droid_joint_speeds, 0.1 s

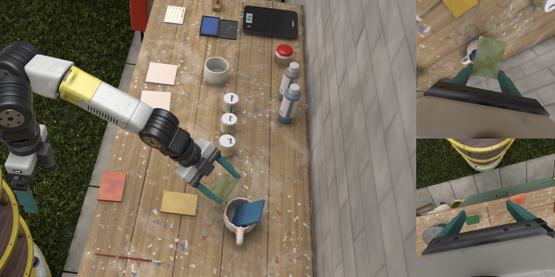R joints -17 8 0 94 -9 80 19, 506 -84 295, 0 0 -100, 0 100 0, 110. L joints -10 51 0 57 -23 32 -20, 921 58 158, 67 -3 -74, 50 75 43, 69. Camera 861 -637 1211, 0 63 -78, 99 10 7

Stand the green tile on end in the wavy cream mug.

[0.00, 0.00, 0.00, 0.00, 0.00, 0.00, 0.00, 0.00, 0.00, 0.00, -0.06, 0.12, 0.15, -0.52, 0.45, 0.45]
